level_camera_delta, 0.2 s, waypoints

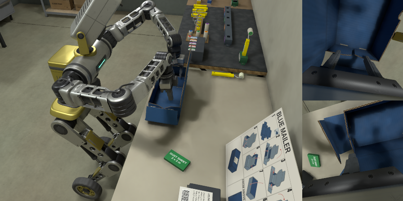R 84 741 855, 19 98 -4, 23 0 97, 0. L 115 791 1110, 1 100 0, -97 1 23, 72. Base. Camera 1658, -1 66 75, 100 1 0

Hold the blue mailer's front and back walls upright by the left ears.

R500500498501501500540 L500510500500500501493 B500500500
